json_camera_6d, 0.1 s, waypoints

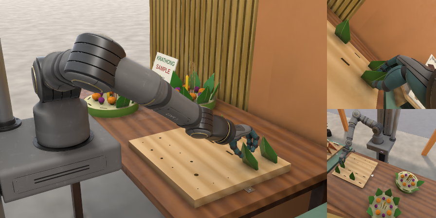R 225 115 953, 34 78 53, 79 -54 29, 20, tips 13 23 104, 18 56 105, 4 56 105. Base. Camera 507, 0 -93 -36
{"arm": {"position": [0.225, 0.115, 0.953], "rotation": [-0.513, -0.319, 0.797, 0.787, -0.545, 0.289], "gripper": 0.020, "thumb": [0.013, 0.023, 0.104], "index": [0.018, 0.056, 0.105], "middle": [0.004, 0.056, 0.105]}, "base": [0.000, 0.000, 0.000]}

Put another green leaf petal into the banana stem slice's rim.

{"arm": {"position": [0.227, 0.118, 0.954], "rotation": [-0.512, -0.318, 0.798, 0.788, -0.545, 0.288], "gripper": 0.021, "thumb": [0.013, 0.022, 0.104], "index": [0.018, 0.056, 0.105], "middle": [0.004, 0.056, 0.105]}, "base": [0.000, 0.000, 0.000]}
